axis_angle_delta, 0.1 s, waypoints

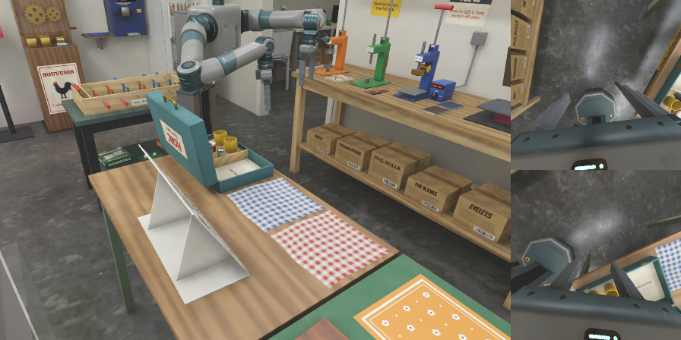R 498 -317 1016, 8 4 -100, 46 -89 0, 72. L 594 -90 1093, 0 0 -100, 0 -100 0, 128. Base. Camera 1127 -1717 1526, -38 79 -48, 89 45 2

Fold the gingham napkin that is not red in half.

right position: 0.0 0.1 0.0; rotation: 0.41 -0.28 0.87 0.1
left position: 0.1 0.0 -0.1; rotation: -0.81 0.27 0.51 0.1
base: 1.2 1.0 -1.3
